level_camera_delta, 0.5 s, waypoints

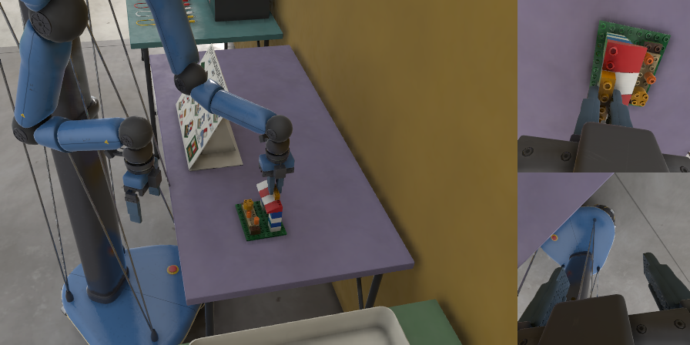R -248 945 974, 0 100 0, -29 0 -96, 94. L 93 1081 1198, 1 100 0, -97 1 -25, 15. Base. Camera 1969, 3 65 76, 100 -4 0

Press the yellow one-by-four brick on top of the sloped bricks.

R501500500500500500500 L499503500500500500512 B500500500
